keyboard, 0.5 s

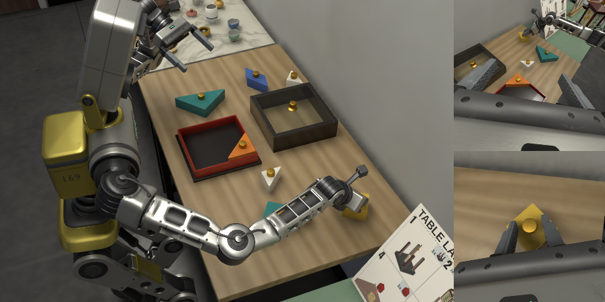R 325 1132 948, 52 71 48, 68 0 -73, 42. L -124 828 1237, 70 48 -52, -61 5 -79, 110. Base. Camera 1192, -3 70 71, 100 4 0

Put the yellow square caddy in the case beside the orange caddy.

R> a2 r19 w1 x32
